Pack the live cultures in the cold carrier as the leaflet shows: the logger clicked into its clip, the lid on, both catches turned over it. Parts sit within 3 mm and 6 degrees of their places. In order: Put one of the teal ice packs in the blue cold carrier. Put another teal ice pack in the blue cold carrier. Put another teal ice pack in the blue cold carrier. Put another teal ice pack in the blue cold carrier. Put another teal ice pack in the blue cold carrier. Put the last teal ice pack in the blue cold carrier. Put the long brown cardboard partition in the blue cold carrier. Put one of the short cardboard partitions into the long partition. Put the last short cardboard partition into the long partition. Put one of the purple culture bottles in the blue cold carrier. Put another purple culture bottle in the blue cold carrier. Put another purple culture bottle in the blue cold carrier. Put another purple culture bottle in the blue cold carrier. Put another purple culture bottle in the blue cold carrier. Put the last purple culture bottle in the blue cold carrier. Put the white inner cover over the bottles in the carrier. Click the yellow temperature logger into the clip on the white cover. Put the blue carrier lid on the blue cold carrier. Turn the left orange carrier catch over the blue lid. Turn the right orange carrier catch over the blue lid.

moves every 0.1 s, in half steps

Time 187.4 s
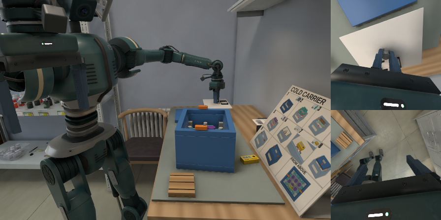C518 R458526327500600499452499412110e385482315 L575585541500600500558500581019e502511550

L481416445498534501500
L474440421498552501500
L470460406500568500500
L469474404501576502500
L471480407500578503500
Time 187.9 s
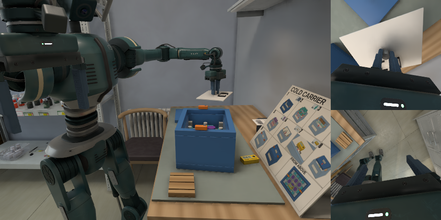C518 R458526327500600499452499412110e385482315 L569567523501600500587499549019e500510551

L472484412498578501500
L472486417498578501500
L472486422500576500500
L475484422500576500500
Re501500502 L475484425500576500500e526492481
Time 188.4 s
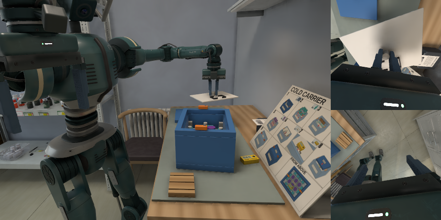C518 R458526327500600499452499412110e385482315 L562563501500600500598500479019e504510548

L475486425498578501500
L475484425498578501500
L473486426500576500500
L475484425500576500500
L475484425500578500500
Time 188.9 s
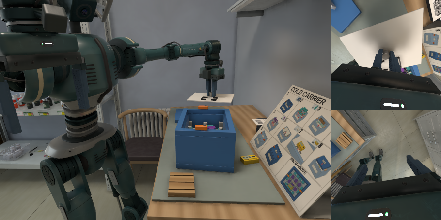C518 R458526327500600499452499412110e385482316 L554559479500600500554500416019e512508541

L474486423500578500500
L475484422500576500500e537484454
L473484419500576500500
L472482415498576501500
L470484409498578501500
